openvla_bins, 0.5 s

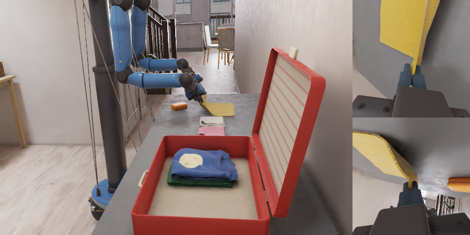R 135 -99 1771, 39 39 83, -90 36 25, 3. L 172 -151 1975, 60 77 19, -79 54 29, 7. Base. Camera 574, -4 -95 -32

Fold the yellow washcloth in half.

84 144 139 128 129 127 1 84 144 139 128 128 128 0 128 128 128
